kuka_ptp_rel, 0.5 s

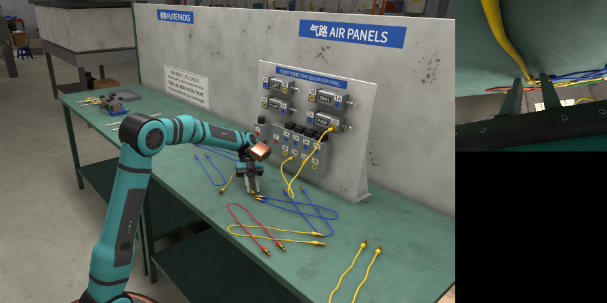R joints -33 17 98 -39 102 134, 655 219 866, -10 -79 -60, 99 -12 -1, 28. Base. Camera 214 -944 1597, 25 88 -41, 96 -28 0

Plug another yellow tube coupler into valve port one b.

PTP_REL {A1 0.00, A2 0.00, A3 0.05, A4 -0.01, A5 0.01, A6 0.00}
GRIP(0.0)
